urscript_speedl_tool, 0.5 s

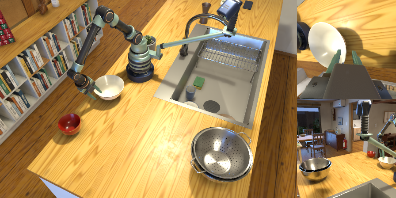R -286 966 870, 26 92 29, -61 39 -69, 36. Camera 1968, 0 76 66, 100 1 0

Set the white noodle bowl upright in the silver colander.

speedl(in_tool([-0.005, -0.004, 0.015, 0.00, 0.00, 0.01]), a=5)
rq_move(164)
